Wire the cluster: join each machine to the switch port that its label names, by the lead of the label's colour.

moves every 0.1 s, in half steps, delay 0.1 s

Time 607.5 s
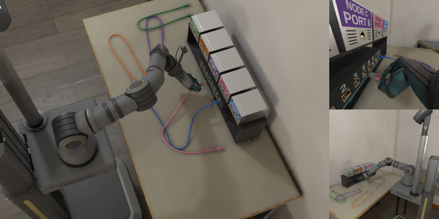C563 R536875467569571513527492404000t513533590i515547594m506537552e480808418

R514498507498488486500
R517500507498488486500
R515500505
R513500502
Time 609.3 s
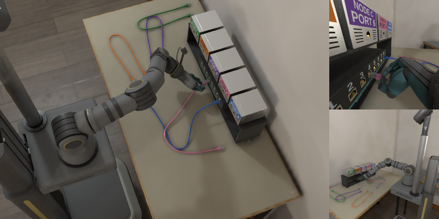C563 R540876468573566517532489406000t513533590i515547594m506537552e480809419

hold
hold
R505500493500502500500
hold
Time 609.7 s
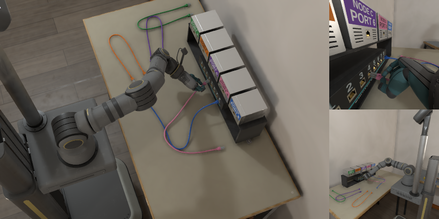C563 R540876468573566517532489406000t513533590i515547594m506537552e480809419

hold
hold
R505500496504504507500
R503498497505506514500
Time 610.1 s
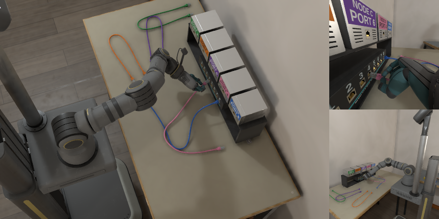C563 R540876468573567517532489406000t513533589i515547594m506537552e480809419

R503496497502510517500
R503494497496514517500
R502494499492516518500
R502494499492516518500
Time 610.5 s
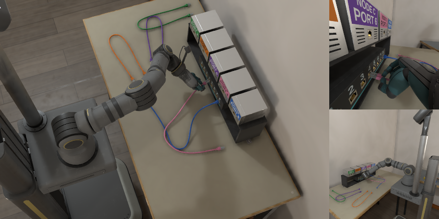C563 R540875468567574512527491404000t513533589i515548594m506537552e479810420

R504494499490516516500
R504494499490516516500
R504494499490516516500
R504494499493516517500
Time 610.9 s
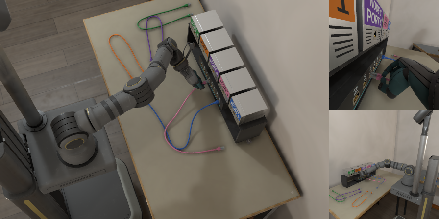C563 R540874469560580502519488403000t513533589i515548594m506537552e477813425

R504494499495516512500
R504496499497514508500
R503496500500514500500
R503496500503512495500
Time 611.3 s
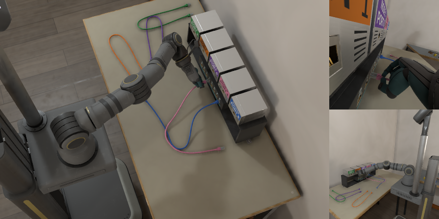C563 R539874469555583495512487402000t513533589i515548594m506537552e474817430

R504494499505512490500
R504494499503510492500
R504494499502508493500
hold
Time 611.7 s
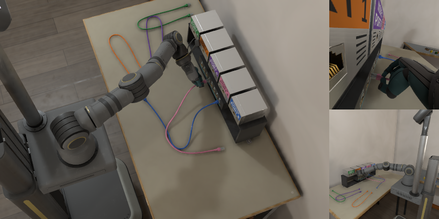C563 R540873470558581494506488401000t513533590i515548594m506537552e473818432

hold
hold
R506498498503500495500
R509498498503498492500
R511498498505498488500
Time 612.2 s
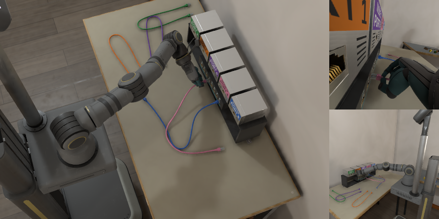C563 R540873470560580494506489401000t513533590i515548594m506537552e473818432

R513496499504498489500
R513498499505498490500
R516498500
R520498501502500496500
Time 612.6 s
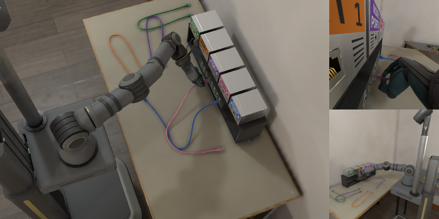C563 R541873470565576497507490401000t512533589i515548594m506537552e474817431

R521500503
R521502503t507525480i508470470
R520502501
R521502500
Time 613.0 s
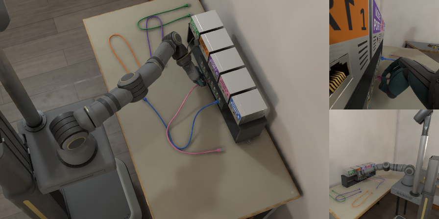C563 R542872471566575497506490401000t512535588i515549594m506537552e472819433

hold
hold
hold
R513502497
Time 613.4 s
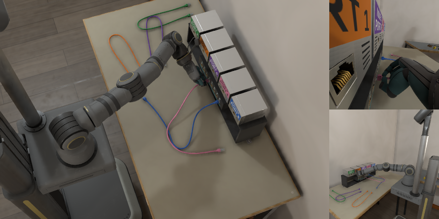C563 R542872471566575497506490401000t512536588i515550594m506537552e472820433

R508502493
R502502493
R498502491
R498502491
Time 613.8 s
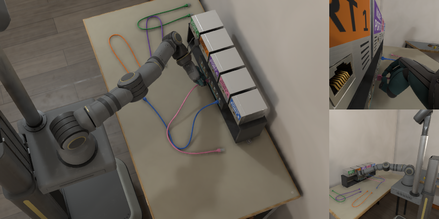C563 R542872471566575497507490401000t512535588i515549594m506537552e473818432

R498502491
hold
hold
hold
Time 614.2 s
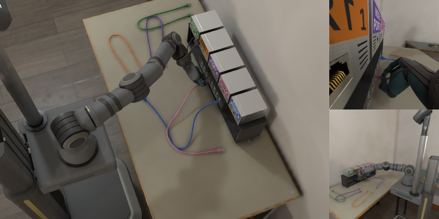C563 R542872471566575497507490401000t513535589i515549594m506537552e473818431

R503502495t504514491i504481487
R506500495t500501500i500499500
R506500498t500499500i500501500
R504500499t500499500i500503500
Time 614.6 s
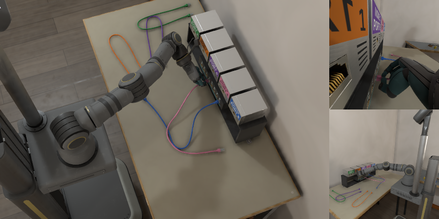C563 R542872471566575497507490401000t512533589i515549595m506537552e473818431

R500494500t501498500i500503500
R493482498t501497500i500503500
R481462493t502492501i500505499m500499504
R467446487t501494501i499502498m500499505
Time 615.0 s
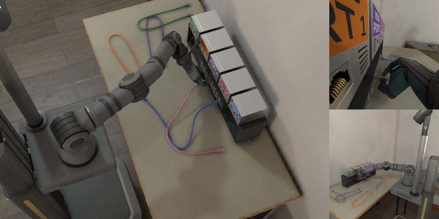C563 R541870471566575497507491401002t513530589i515553594m506537553e474816430

R454432482t501496501m500500505
R449432478t501499501m500500505
R461450483i500499499m500500505e501446477
hold
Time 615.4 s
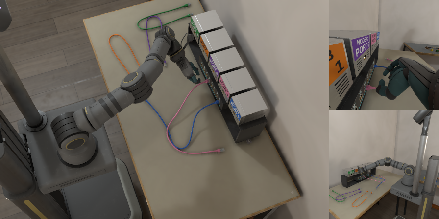C563 R533859468566575498507491401006t514526590i515554592m506536560e476804424

hold
hold
hold
R504498480500498497500t500497500i500503500m500500501
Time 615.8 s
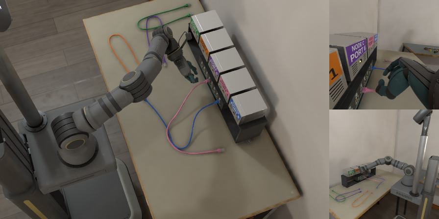C563 R533858467566575497507491401006t514526591i515553592m506536562e476803424

R509498462500494494500t500496500
R516496433502490490500t500497500
R521496412502488490500
R523494387502486490500
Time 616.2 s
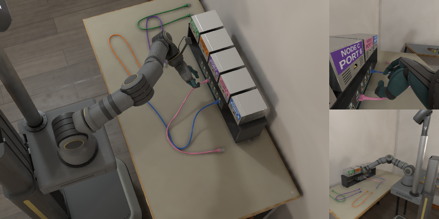C563 R535858458569572501511491401011t514523591i515556592m506536563e478797415

R525496368503486492500
R525498358502486493500e495440385
R525504356503488497500e484448388
R522512358501492502500e480458398
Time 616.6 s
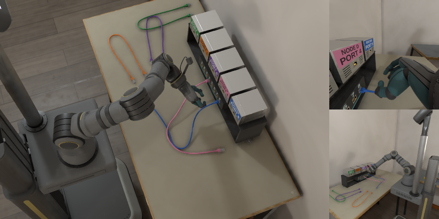C563 R540857435572569508519492402011t514523591i515556592m506536563e478786395

R520522360503494503500e475466408
R517538365504498507500
R514554373505500509500
R509568396506502510500
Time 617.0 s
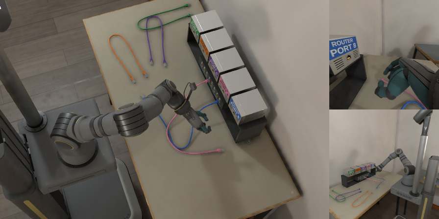C563 R543863412570571512522495403011t514523591i515556592m506536563e474781380

R506574420506504510500
R503568446505504509500
R502554463504504507500
R500532482
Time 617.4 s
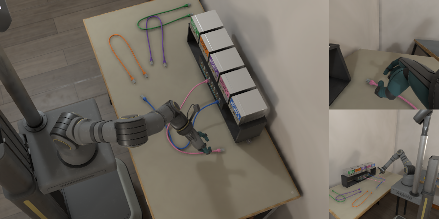C563 R543875400566574513520499402011t514523591i515556592m506536563e475786375

R501514492501502502500e505512490
hold
hold
hold
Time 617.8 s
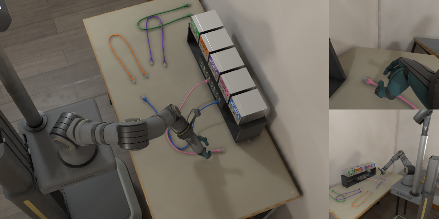C563 R544877399566574513519500402011t514523591i515556592m506536563e476787374

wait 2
R514512504500504500500
R528524505500506500500
R541540507500508500500
R541548507501506502500
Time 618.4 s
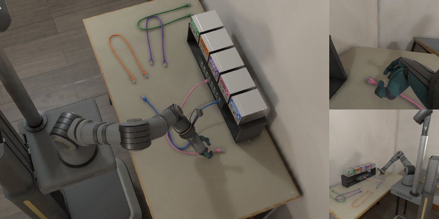C563 R547881400566574511516500401011t514523591i515556592m506536563e479791376

R531546505501504502500
R520536504
R508520501
hold
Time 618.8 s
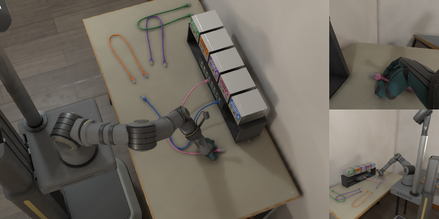C563 R552888401566575510515500401011t514523591i515556592m506536563e482798378

R502500499
hold
hold
Rm499500500
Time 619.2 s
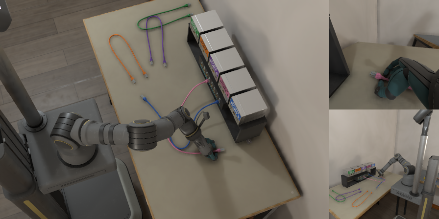C563 R552888400566575510515500401011t514523591i515556592m505536562e482798378

Rt500505500i500495500
hold
Ri500495500
Ri501495500
Rt500501500i501494500
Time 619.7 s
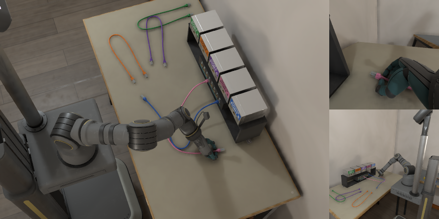C563 R552888400566575510515500401004t515527591i515552592m505536562e482798378

Rt500501500i501494500m501500500
Rt500502500
Rt500503500i500500499
Rt500502500
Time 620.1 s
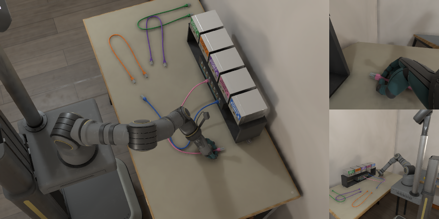C563 R552888400566575510515500401000t515529591i516546593m506536562e482798378

Rt501511494i502488493m500501499
Rt503520486i505478484m500500498
Rt504523482i506476480m500500497
R500496500t503521485i505479483
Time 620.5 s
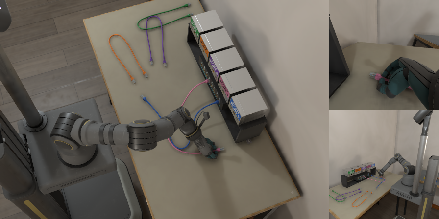C563 R552888400566575510515500401000t515530591i516545592m506536560e482798378

R500492500t502518488i504482486m500500497
R500484500t502515491i503485490
R502474499i503484489m500500497
R500474500
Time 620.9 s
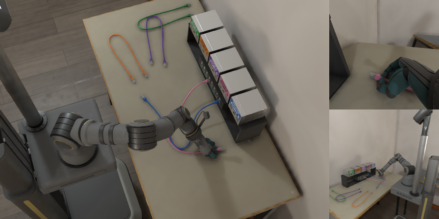C563 R552886400566575510515500401000t515530591i516545592m506536557e482796378

hold
Rm500500498
hold
hold
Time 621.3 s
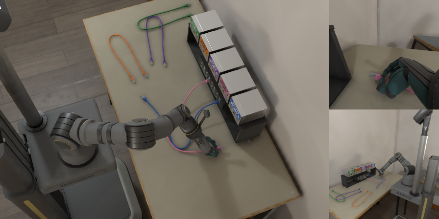C563 R552883400566575510515500401000t515530591i516545592m506536554e481795378

R500482503500498497500m500501499
R497464505500496497500
R491436514500494494500e478458490
R486416520500492494500e467444489
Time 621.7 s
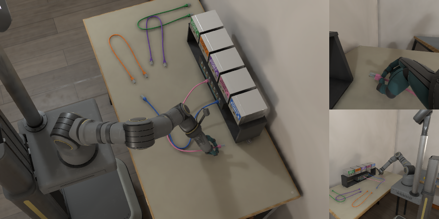C563 R551878402567574511517500401000t515530591i516545592m506537553e479791377

R477398534501488492500e457430493
R466388549501484492500e446422502
R453390565501482492500t502517490i503483488m500501499e443422511
R446398577501480492500t503520487i504481485e444430518
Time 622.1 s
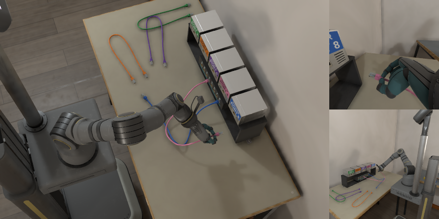C563 R546859409569570518525500403000t515530591i516545593m506538553e471779377

R442414591502480490500t503522484i505479482
R445428601502478487500t504525481i506477479
R465452611505472485500t505527478i507475476
R490476613507468483500t504524482i506477480
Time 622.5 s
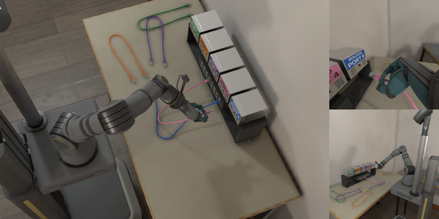C563 R536846427571565528538498407000t515530591i516545593m506538552e464770382

R521504588507472486500t503521486i505480484m500500499e534528521
R542524556507480486500t502518489i504483487e545542511
R547532526505486490500t502520487i504482485
R540530512506490492500t503522484i505479482
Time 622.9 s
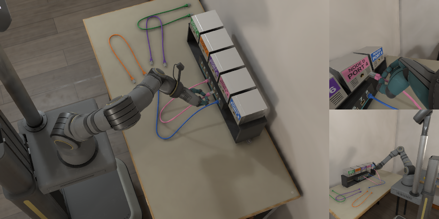C563 R541848440571557540550498414000t515530592i516544593m506538552e470776385

R529522506503494495500t504525481i506477479m500500501
R522516504503496495500t503522485i505480483m499500500
R513510502t502518489i504483487
Rt502517490i504484488
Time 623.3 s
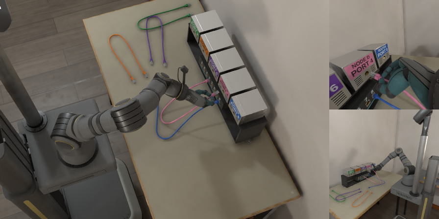C563 R546851441572554543553498415000t515530592i516544593m505538552e473780386

hold
hold
hold
R508498501495500515500
R514498504490500525500
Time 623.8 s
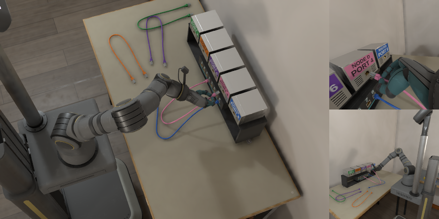C563 R546852441571556543553498415000t515529592i516544593m505538552e473780386

R517496507491500524500
R514498507
R514500504m501500501
R513500502
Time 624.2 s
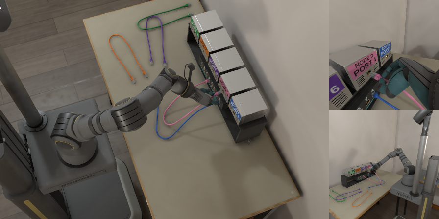C563 R548851442565564541553501415000t515529592i516544593m505538552e473779386

hold
hold
hold
hold
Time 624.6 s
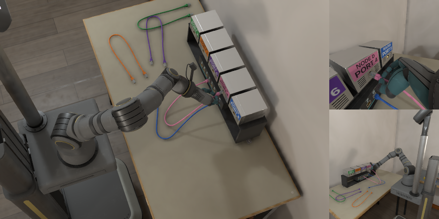C563 R549852442565564541553501415000t515529592i516544593m506538552e473780387

hold
R503500500
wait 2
Rt503520487i505482485
Rt503522484i505479482
Rt504525481i506477479
Rt505528478i507475475
Rt505530474i507474471
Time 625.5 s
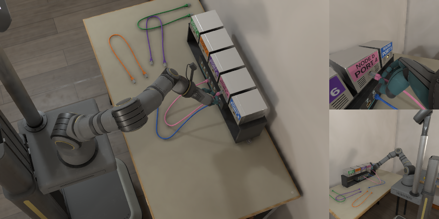C563 R549852442565564541553501415000t515530592i516544593m506538552e473780387

hold
R501500502
R503502500
R503506500
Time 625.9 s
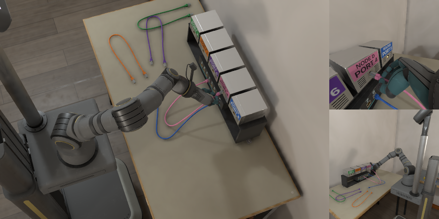C563 R549852442565564541553501415000t515530592i516545593m506538553e473780387

R504508499
hold
R503504497t505528476i507473473
R503502495t504525480i506476477
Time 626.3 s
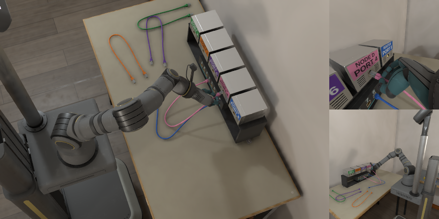C563 R550853442565564541553500415000t515531592i516545593m506538553e474781387

R505502493t504526478i506475475
R505502493t504524482i506477480m500500499
R505500493t503520486i505480484
Rt503518488i504482486
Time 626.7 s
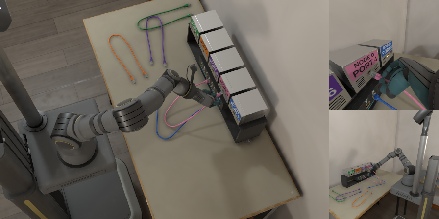C563 R550853441565564541553501415000t514530592i516545593m506538552e474781386

Rt504521486i505479483
Rt503517489i504482486
Ri504483487
Rm500500501
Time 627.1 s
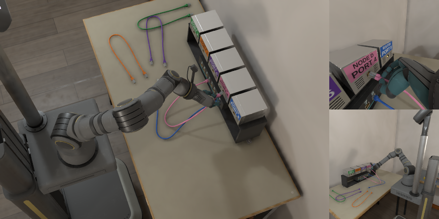C563 R550853441565564541553500415000t514530592i516545593m506538552e474781386

R500500500500500503500
R500498500500504506500
R498498501499508511500
R497496503496512514500
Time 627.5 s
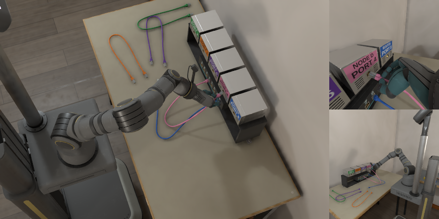C563 R550853441564566539551502414000t514530591i516545593m506538552e474781387

R498494504493514517500
R498494504490514516500
R498492504490516516500
R498494504490516516500
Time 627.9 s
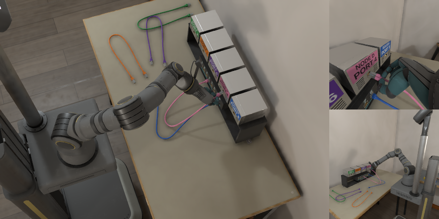C563 R550852441560574531544502410000t514530591i516545593m506538552e475781390

R498494504490516516500
R498494504490516516500
R498494504490516516500
R500494503492514515500
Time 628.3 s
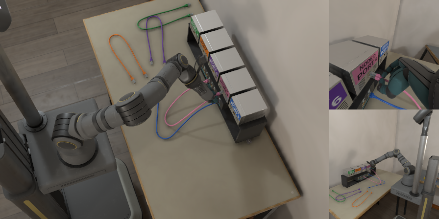C563 R549851442555581521534501406000t514530591i516545593m506538552e476784394

R500494503493514514500
R501492504495514512500
R501494504495514512500
R502494506496512511500
